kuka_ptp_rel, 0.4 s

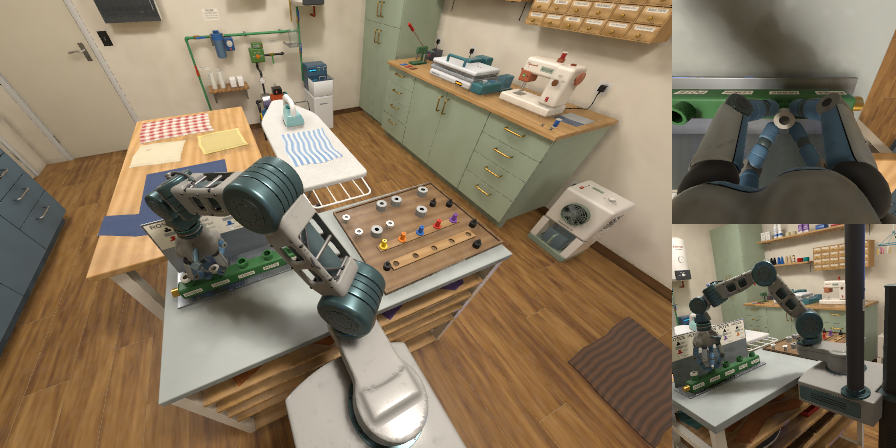R joints -2 -41 29 88 0 62 -3, 539 301 91, 0 0 -100, 70 72 0, 28, tips 0 -23 158, 23 0 158, 0 24 158, -23 0 157. Torso joints 590. Base. Head -23 46. Camera 14 132 703, 64 -27 -72, -39 -92 0

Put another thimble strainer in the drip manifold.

PTP_REL {A1 6.10, A2 -3.30, A3 -5.45, A4 3.85, A5 -0.06, A6 1.58, A7 -2.75}
GRIP(41.6)
SET_thumb({thumb_x 0.0, thumb_y -7.0, thumb_z 0.1})
SET_index({index_x 5.8, index_y 0.0, index_z 0.0})
SET_middle({middle_x 0.0, middle_y 6.7, middle_z -0.1})
SET_ring({ring_x -5.7, ring_y 0.0, ring_z 0.0})
